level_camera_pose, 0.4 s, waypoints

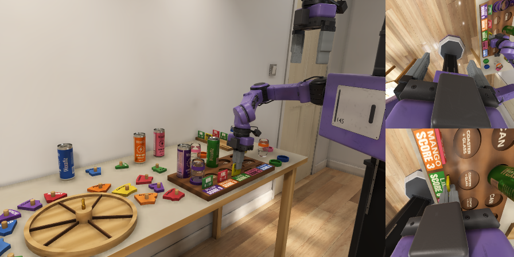R 191 407 1028, -7 100 -7, -69 0 72, 5. L 295 -9 725, 0 100 0, -24 0 97, 94. Base. Camera 466, 1 25 97, 100 -4 0
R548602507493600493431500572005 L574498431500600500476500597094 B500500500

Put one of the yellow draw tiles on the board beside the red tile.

R547604506500600500431500572004
